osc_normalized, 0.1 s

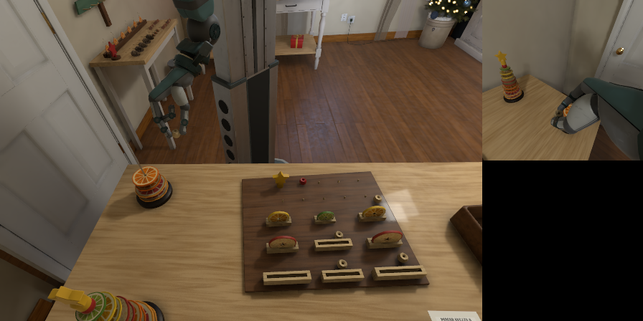R 154 -455 226, 49 -27 -83, -49 -87 0, 6, tips 15 31 124, 15 61 126, 7 44 67. Base. Camera 597 -621 564, -55 43 -71, 67 74 -7

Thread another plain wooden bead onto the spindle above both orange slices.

[-0.100, -0.122, 0.039, 0.000, 0.000, -0.066, 1.00, 0.000, 0.000, 0.000, 0.000, 0.000, 0.000, 0.000, 0.000, 0.000, 0.000, 0.000, 0.000]
